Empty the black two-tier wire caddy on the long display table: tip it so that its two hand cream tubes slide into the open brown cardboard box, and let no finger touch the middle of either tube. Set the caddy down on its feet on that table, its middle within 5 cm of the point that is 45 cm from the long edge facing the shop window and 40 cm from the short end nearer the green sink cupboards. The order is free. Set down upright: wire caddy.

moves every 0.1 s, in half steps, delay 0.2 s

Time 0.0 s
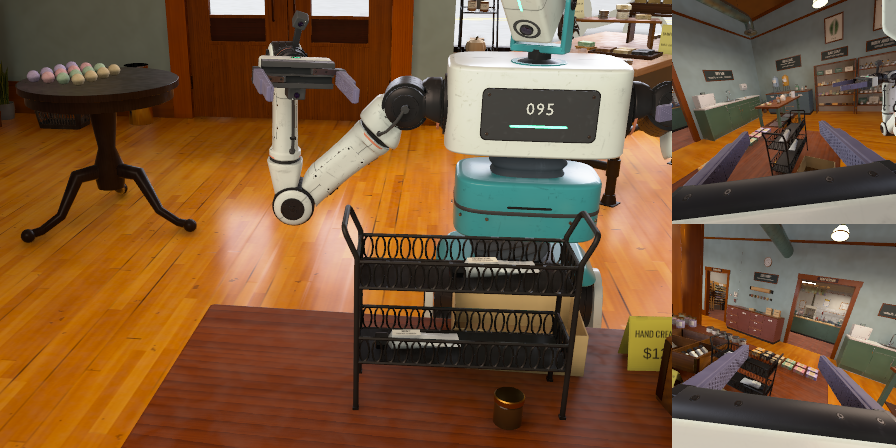C521 R490561548524507403403493476128e477631621 L628566518407507464464499593128e695633564

hold
R505502493502490500500
R514502480504476501500
R520504467504468503500
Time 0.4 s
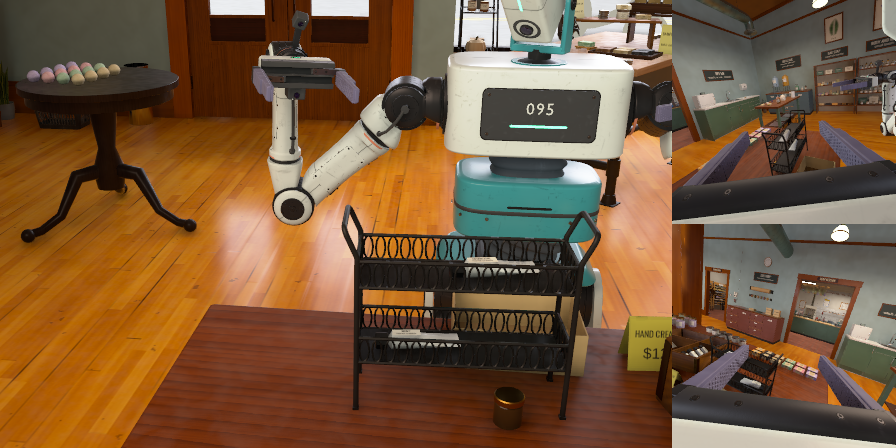C521 R491561548527508404404493473128e476631621 L628566518407507464464499593128e695633564

R525506461504464503500
R529508456504464501500
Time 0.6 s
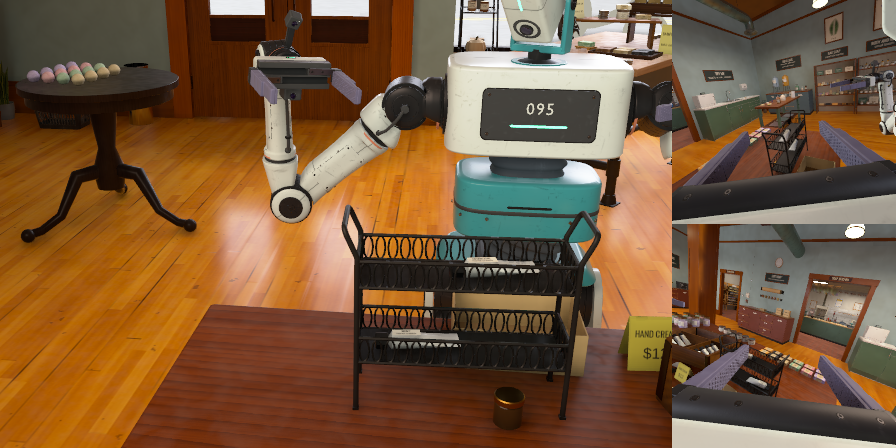C521 R492562545535510407407493464128e475630621 L628566518407507464464499593128e695633564

R528508452504466501500
R528510448504466503500
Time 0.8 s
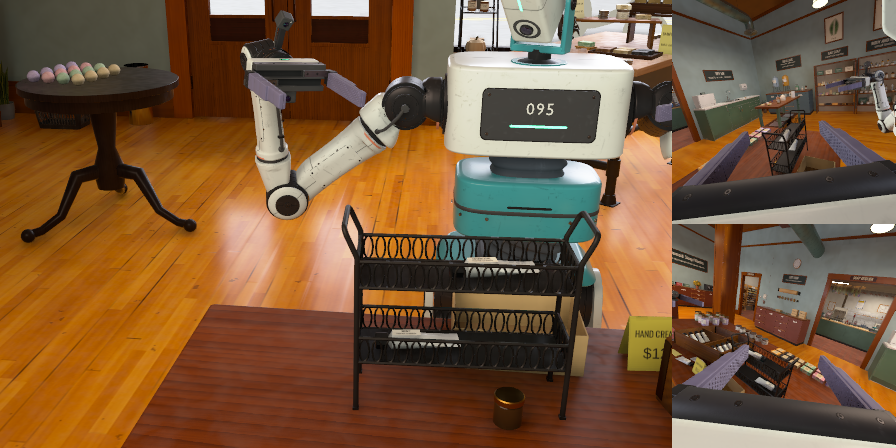C521 R496563539551512415415493448128e472626618 L628566518407507464464499593128e695633564

R530512446504466503500
R531514444504466501500
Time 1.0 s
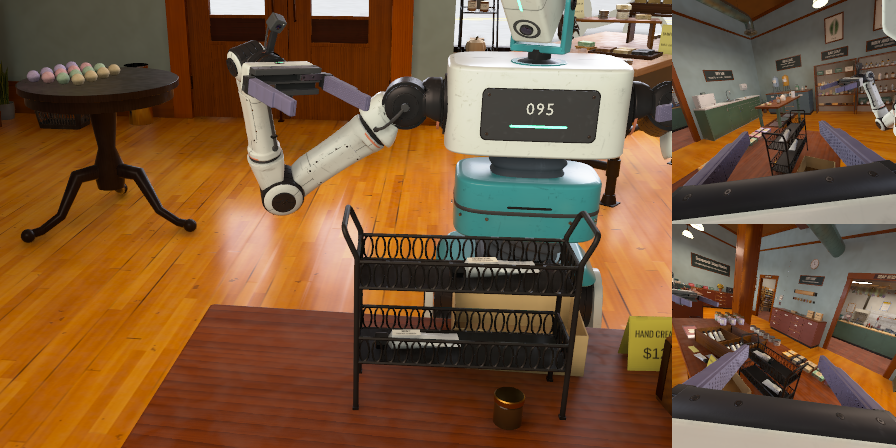C521 R499564533562515423423493437128e469622616 L628566518407507464464499593128e695633564

R533516439504464501500
R531518438504466501500
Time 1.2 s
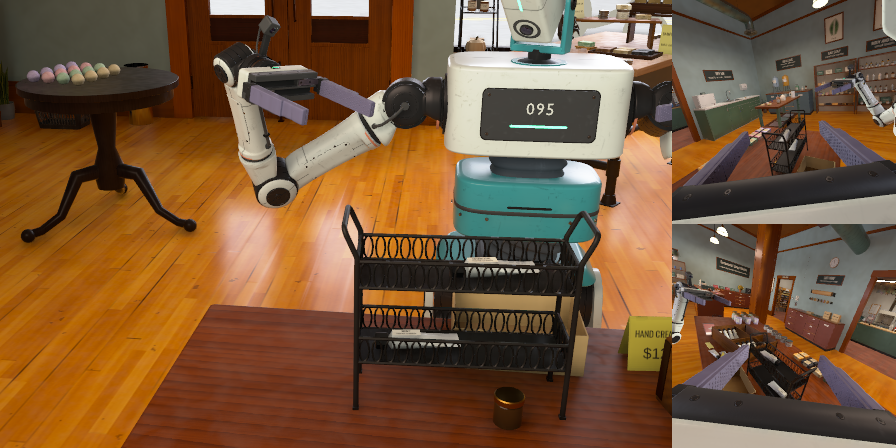C521 R502565528570516430430493429128e467619615 L628566518407507464464499593128e695633564

R529520440504470503500
R527520442502470502500
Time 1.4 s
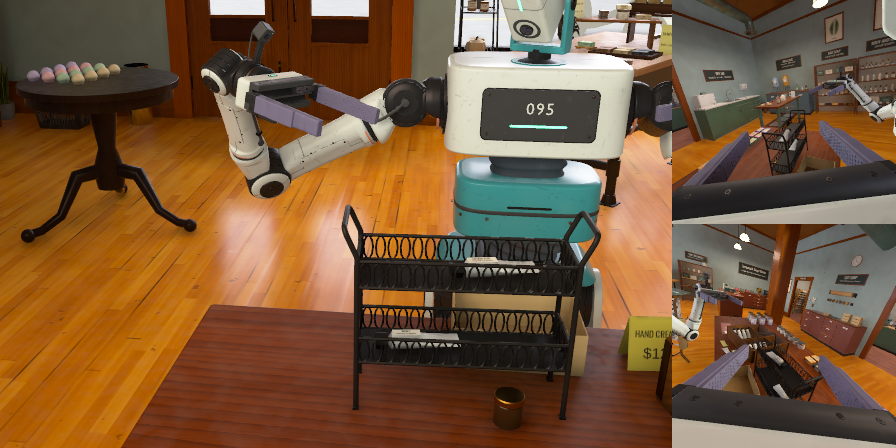C521 R506568520581518444444495417128e462610609 L628566518407507464464499593128e695633564

R525522440502472502500e511480408
R527524438504472501500
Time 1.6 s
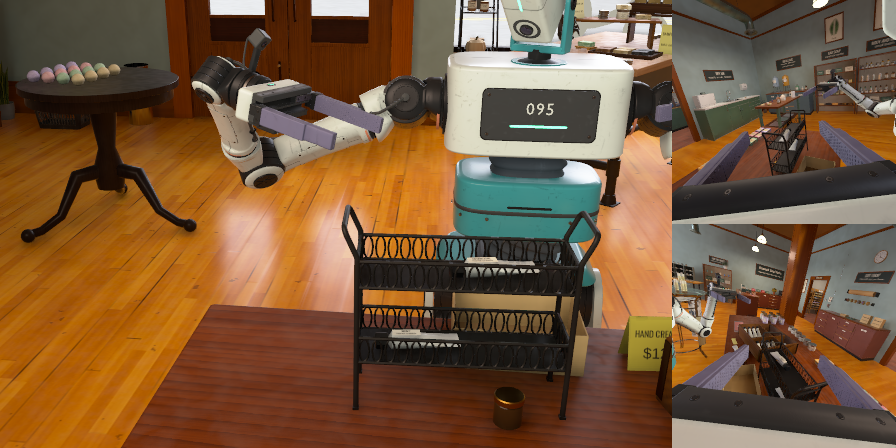C521 R508570515585520452451495413128e461606606 L628566518407507464464499593128e695633564

R530528434504470501500
R533532429502468504500
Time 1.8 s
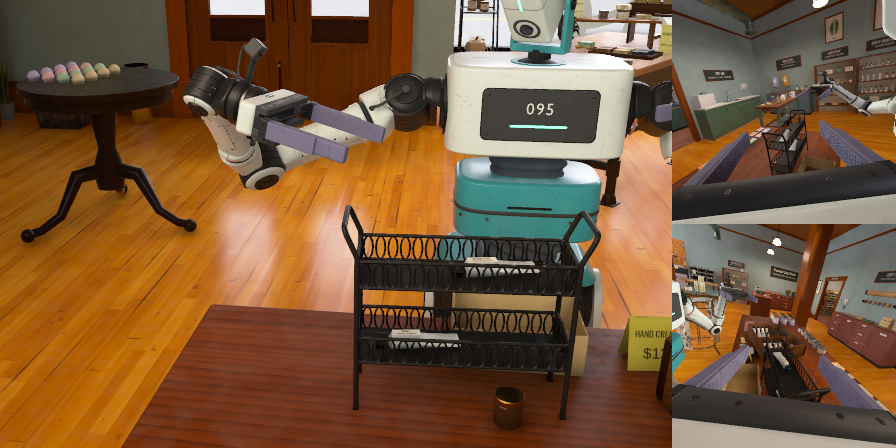C521 R511573507591521465465497406128e464603589 L628566518407507464464499593128e695633564

R532534434502470504500
R529534438504472503500
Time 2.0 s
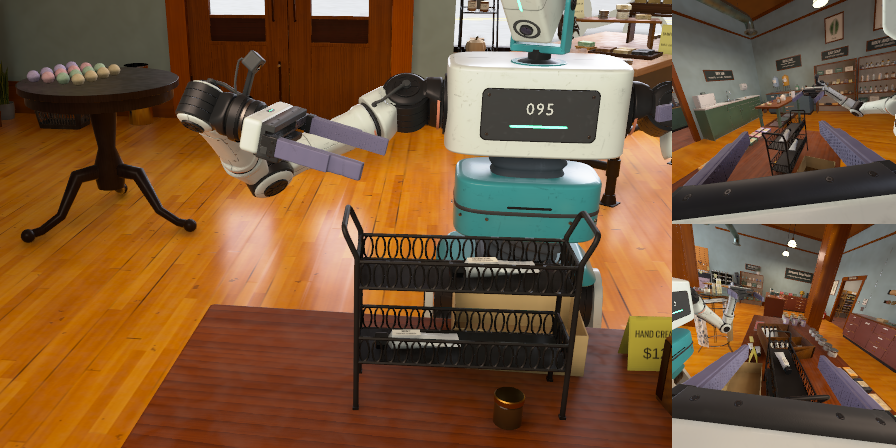C521 R515577499595522477477498403128e469601575 L628566518407507464464499593128e695633564

R522526453502480504500
R513512476500492502500
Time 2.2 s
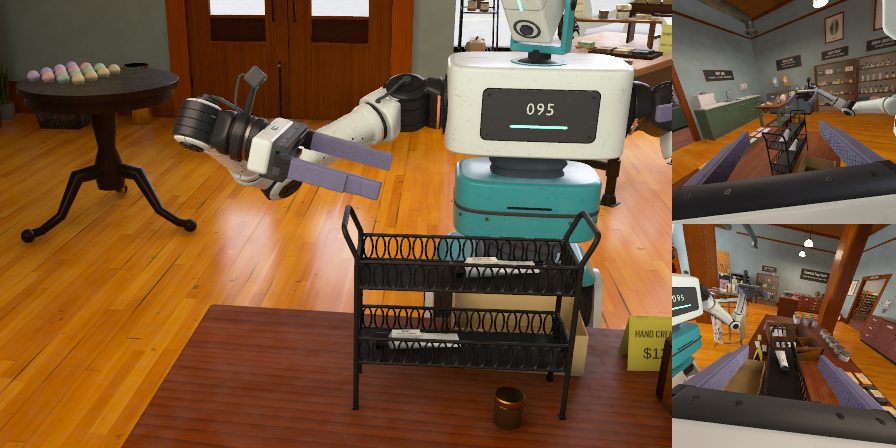C521 R518580492597523489489500401128e476596563 L628566518407507464464499593128e695633564

hold
hold
